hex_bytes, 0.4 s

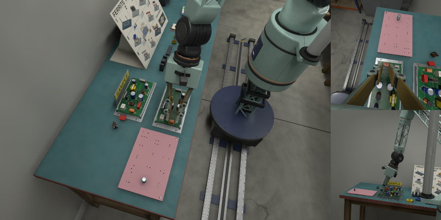R 85 726 450, -9 94 -33, -96 0 26, 25. Base. Camera 772, 6 84 55, 100 -7 0

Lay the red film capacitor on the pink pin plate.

84281875C80881B803B2B800800800
